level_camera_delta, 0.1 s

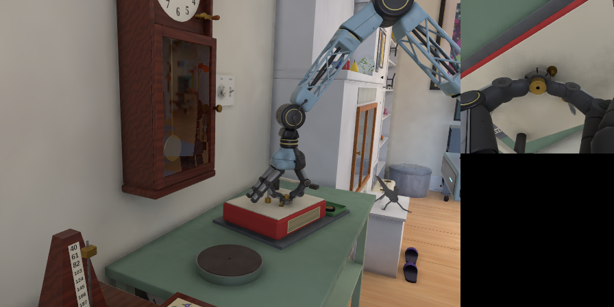R 200 370 1140, 1 100 0, -97 1 -25, 23, tips 0 -24 158, 30 124 157, 0 23 161, -30 121 160. Camera 1220, 0 19 98, 100 -2 0

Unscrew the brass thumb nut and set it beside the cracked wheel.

R500500500500498500483t500502498i500493506m500492496r500497503
